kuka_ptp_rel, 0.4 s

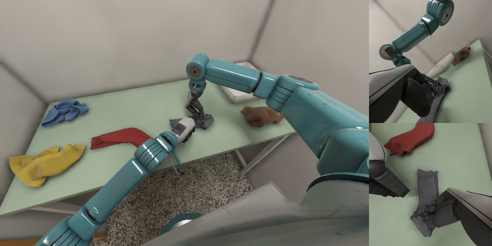R joints 76 39 -70 88 72 -96 8, 488 -243 854, -50 -39 -78, 62 47 -63, 0, tips 15 39 125, 22 48 125, 4 48 126. L joints 36 6 -62 106 8 -43 20, 428 -172 867, 31 -46 -83, -47 69 -56, 0, tips 22 -44 80, 17 -47 124, 6 -44 75. Torso joints 258. Base. Head -22 52. Camera 158 -28 1306, 57 -23 -79, -38 -93 0

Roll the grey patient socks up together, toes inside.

R: PTP_REL {A1 -4.93, A2 10.67, A3 4.13, A4 13.07, A5 -1.49, A6 8.12, A7 7.46}
L: PTP_REL {A1 -0.26, A2 -0.08, A3 -0.35, A4 0.99, A5 -0.13, A6 -0.74, A7 -0.06}
